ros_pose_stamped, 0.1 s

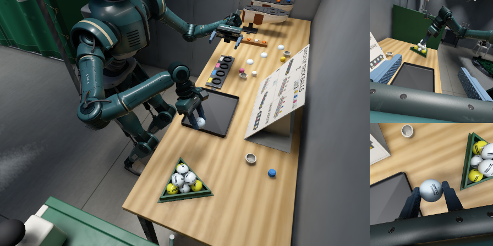R 520 -293 160, 41 -7 -91, -17 -99 0, 41. L 480 130 249, 0 -100 -7, -100 -1 3, 110. Base. Camera 690 -840 794, -25 61 -75, 92 38 0
right_pose: {position: {x: 0.5205, y: -0.2934, z: 0.1599}, orientation: {x: 0.974, y: -0.084, z: 0.210, w: 0.019}}
right_gripper: {position: 0.0412}
left_pose: {position: {x: 0.4801, y: 0.1305, z: 0.2495}, orientation: {x: 0.526, y: -0.508, z: 0.476, w: 0.488}}
left_gripper: {position: 0.1100}
base: {forward: 0.0000, left: 0.0000, turn_left: 0.000}

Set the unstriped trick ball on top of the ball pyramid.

right_pose: {position: {x: 0.5238, y: -0.3446, z: 0.1601}, orientation: {x: 0.971, y: -0.107, z: 0.212, w: 0.038}}
right_gripper: {position: 0.0372}
base: {forward: 0.0000, left: 0.0002, turn_left: 0.000}
